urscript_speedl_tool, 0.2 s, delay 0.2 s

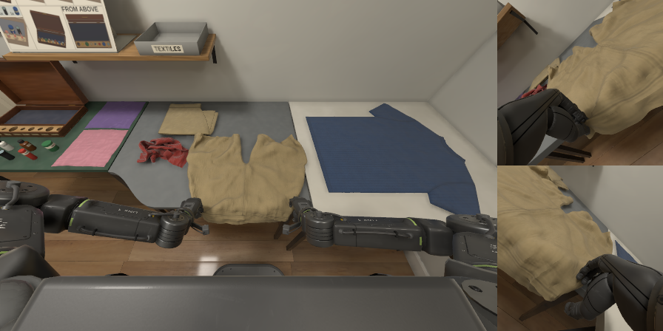R 169 611 220, 0 100 5, 0 -5 100, 41, tips 13 13 104, 18 66 105, 4 66 105, -11 66 102, -23 67 92. L -184 614 221, 1 100 5, 0 5 -100, 0, tips 12 -31 105, 19 -44 106, 3 -43 107, -11 -38 102, -23 -40 92. Base. Head 0 54. Camera 635, 0 81 58, 100 0 0

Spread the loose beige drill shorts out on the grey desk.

speedl(in_tool([-0.043, 0.036, -0.122, -0.02, 0.02, -0.11]), a=5) # right
rq_move(126) # right
set_thumb([0.000, 0.000, 0.000]) # right
set_index([0.000, 0.000, 0.000]) # right
set_middle([0.000, 0.000, 0.000]) # right
set_ring([0.000, 0.000, 0.000]) # right
set_little([0.000, 0.000, 0.000]) # right
speedl(in_tool([0.000, 0.000, -0.002, 0.00, 0.00, 0.00]), a=5) # left
rq_move(255) # left
set_thumb([0.000, 0.000, 0.000]) # left
set_index([0.000, 0.000, 0.000]) # left
set_middle([0.000, 0.000, 0.000]) # left
set_ring([0.000, 0.000, 0.000]) # left
set_little([0.000, 0.000, 0.000]) # left
set_base([0.000, 0.000, 0.00])
set_head([0.00, 0.00])
